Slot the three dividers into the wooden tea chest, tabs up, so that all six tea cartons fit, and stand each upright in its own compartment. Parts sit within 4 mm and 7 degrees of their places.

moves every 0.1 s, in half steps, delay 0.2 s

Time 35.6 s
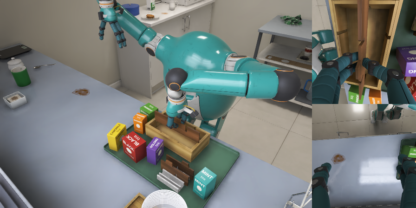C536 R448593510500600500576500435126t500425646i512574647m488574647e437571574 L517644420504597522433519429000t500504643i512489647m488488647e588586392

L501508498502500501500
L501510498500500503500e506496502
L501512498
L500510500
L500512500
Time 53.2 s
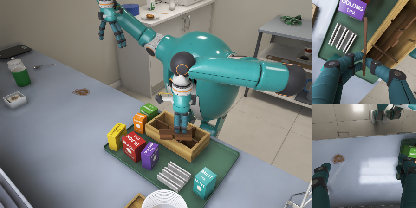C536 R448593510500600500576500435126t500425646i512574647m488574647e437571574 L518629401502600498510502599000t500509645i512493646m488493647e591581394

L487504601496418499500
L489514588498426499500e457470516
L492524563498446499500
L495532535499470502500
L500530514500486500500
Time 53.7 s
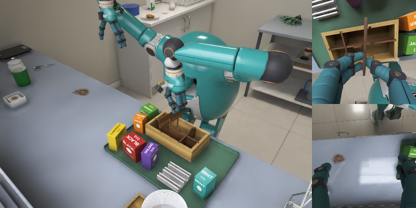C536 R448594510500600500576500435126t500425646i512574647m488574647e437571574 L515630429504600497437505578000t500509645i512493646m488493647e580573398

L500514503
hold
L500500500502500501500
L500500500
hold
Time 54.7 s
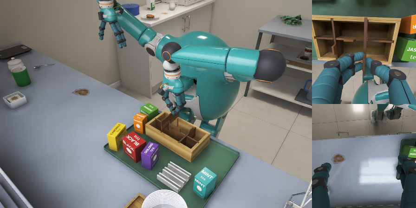C536 R448594510500600500576500435126t500425646i512574647m488574647e437571574 L515637434504600495427506568000t500509645i512493646m488493647e576573398

hold
hold
hold
L500500500497500500500
L500500500496500502500
L500500500496500502500
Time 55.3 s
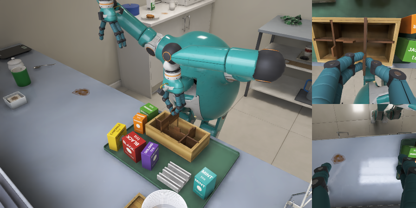C536 R448594510500600500576500435126t500425646i512574647m488574647e437571574 L515637434503600494428507570000t500509645i512493646m488494646e576573398

hold
L500504500
L500508500
L498508499
L498504496
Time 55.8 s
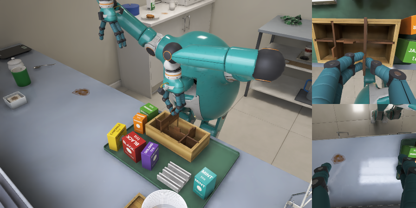C536 R448594510500600500576500435126t500425646i512574647m488574647e437571574 L515638434502600491428508569000t500509645i512493646m488494646e576573398

L498504496
L498508499
hold
L500504500
hold
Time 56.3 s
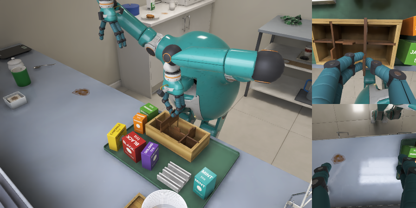C536 R448594510500600500576500435126t500425646i512574647m488574647e437571574 L514640433502600492428508569000t500509645i512493646m488494646e575574398

hold
hold
L500506500499502502500
L502516501
L502526501499500502500
L502534501m500520489
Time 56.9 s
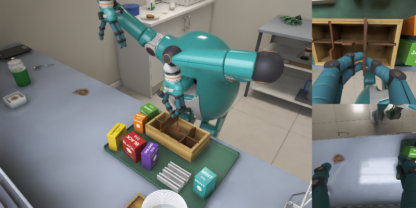C536 R448594510500600500576500435126t500425646i512574647m488574647e437571574 L514641434502600491429508570000t500509645i512493646m488494646e575574397

L502536501e492510497
L500534500e491508499
L500522500
L500512500
hold
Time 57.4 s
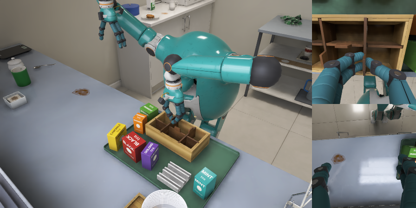C536 R448594510500600500576500435126t500425646i512574647m488574647e437571574 L515649434501600491429508570000t500509645i512493646m488494646e574577396

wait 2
L500502500t500489495i500508496m500511495
Lt500499500i500501500m500501500
Lt500501500i500499500m500499500
L500500500t500503500i500497500m500497500
L500498500t500503499i500496499m500497499
L500494500t500508500i500492500m500490500
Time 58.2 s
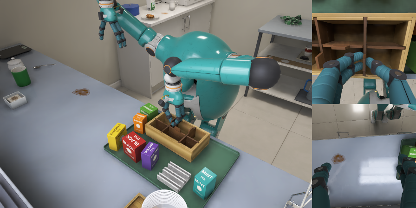C536 R448594510500600500576500435126t500425646i512574647m488574647e437571574 L515651434501600491429507570003t500511645i512491646m488492647e573578396

L500480500t500516500i500484500m500482500
L498466499t500523501i500478501m500476501
L486462502500498500500t500524500i500476500m500475500
L468468507502494501500t500516500
L434482510506486502500i500490500
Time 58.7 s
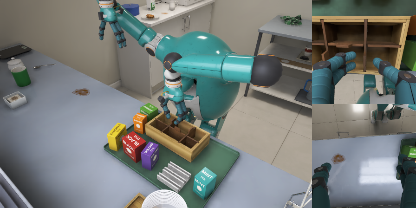C536 R448594510500600500576500435126t500425646i512574647m488574647e437571574 L514646434501600491429507570040t500530646i512473647m488472647e574576397

L404494515508478503500e419498521
L387502518508474503500e406504526
L388500519508476503500i500499500e410508530
L412500516508482503500e433508526
L441502510506486502500
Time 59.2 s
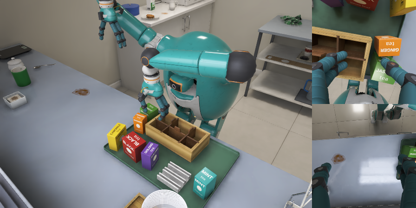C536 R448593510500600500576500435126t500425646i512574647m488574647e437571574 L491642438501600497417502556065t500542645i512460647m488459647e558575401

L470500504
hold
L500500500499500502500
hold
L500504500t500496500i500504500m500504500
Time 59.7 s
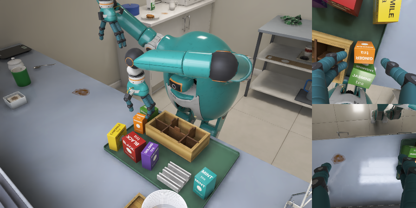C536 R448594510500600500576500435126t500425646i512574647m488574647e437571574 L480642440500600500413500549066t500542646i512459647m488459647e547577406

L500518497t500495500i500505500m500505500
L498530496t500495500i500505500m500505500
L498530499499502502500t500495500i500505500m500505500
L500522500t500495500i500505500m500505500
L500510500500500500500t500495500i500505500m500505500
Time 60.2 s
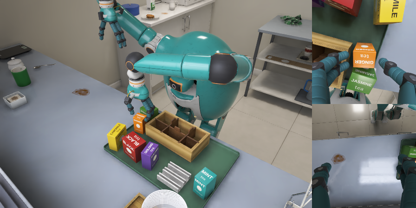C536 R448594510500600500576500435126t500425646i512574647m488574647e437571574 L480647440500600500413500549057t500537646i512464647m488463647e546578405

Lt500495500i500505500m500505500
Lt500495500i500505500m500505500
Lt500495500i500505500m500505500
Lt500499500i500505500m500505500
L500498500t500497499i500502499m500502499
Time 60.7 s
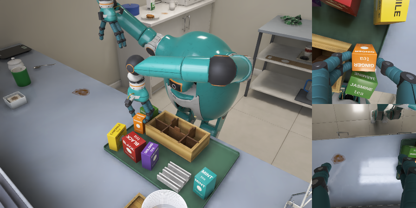C536 R448594510500600500576500435126t500425646i512574647m488574647e437571574 L480649440500600500413500550043t500531646i512470647m488470647e546580405

L500478500t500492498i500505499m500505499
L500452500t500487497i500507498m500507498
L500424500i500508498m500508498
L504410498t500488497i500509498m500509498
L516416487500502500500e526462508
L534432473500504500500
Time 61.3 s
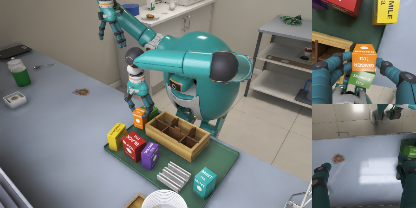C536 R448594510500600500576500435126t500425646i512574647m488574647e437571574 L480639440499600500413500550041t500529645i512471647m488471647e548576406

L558460456500508500500
L579488441501512498500
L590500431500512497500
L595500428498512499500e604512471
L597500429498514499500e608514479
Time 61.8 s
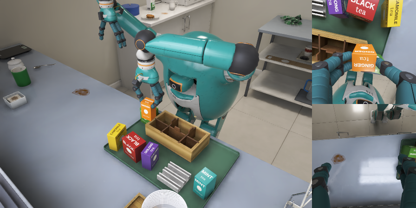C536 R448594510500600500576500435126t500425646i512574647m488574647e437571574 L492624430499600500416499555041t500529645i512471647m488471647e562571402

L596500430500514497500e602516487
L588500435500512497500
L578500442500510497500
L556502459500506497500
L533500474500504500500
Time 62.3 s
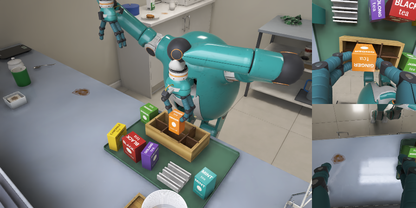C536 R448593510500600500576500435126t500425646i512574647m488574647e437571574 L518624411500600499424500565041t500529645i512471647m488471647e591576396

L513500489
hold
L500498500500500497500
hold
hold
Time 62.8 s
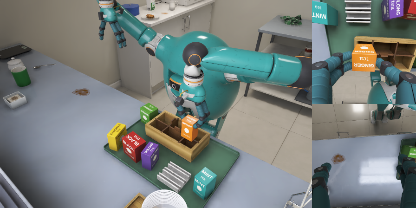C536 R448594510500600500576500435126t500425646i512574647m488574647e437571574 L526625404500600499426501567041t500529645i512471647m488471647e600578397

L499510502502500501500
L499522504
L500532503503500500500
L499536502
L500548500
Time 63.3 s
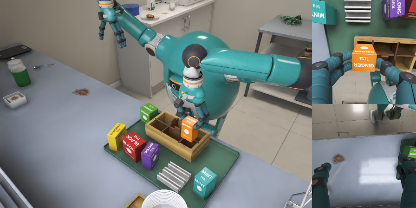C536 R448594510500600500576500435126t500425646i512574647m488574647e437571574 L526627404501600500426501568041t500529645i512471647m488471647e600579396

L500558500
L502558501e503514495
L502552501e502510497
L500536500
L500520500
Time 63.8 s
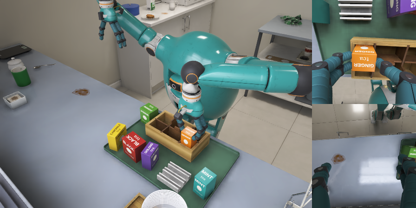C536 R448594510500600500576500435126t500425646i512574647m488574647e437571574 L526640405501600501426500568041t500529645i512471647m488471647e600583395

hold
L500502500
hold
hold
Lt500492498i500507499m500507499
L500502500t500497500i500502500m500502500
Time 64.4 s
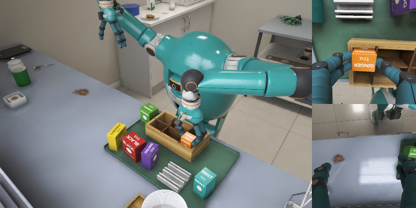C536 R448594510500600500576500435126t500425646i512574647m488574647e437571574 L526646405501600501426500568041t500529645i512471647m488471647e600585394

L500500500t500501500i500499500m500499500
L500494500t500502500i500498500m500498500
L500480497t500503500i500497500m500497500
L501468491t500504500i500496500m500496500
L508468469499502502500t500511500i500490500m500490500
L514476439500504500500
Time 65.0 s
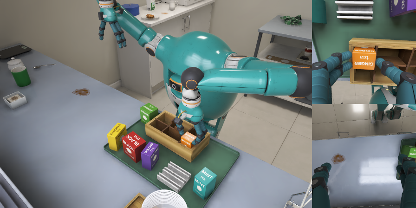C536 R448594510500600500576500435126t500425646i512574647m488574647e437571574 L526643404501600501426500567047t500532646i512468647m488468647e600584394

L520488409500506500500t500507500
L524498390500508500500
L527502382499508502500e510508500
L526504386499508502500e501506498
L520514413497506500500
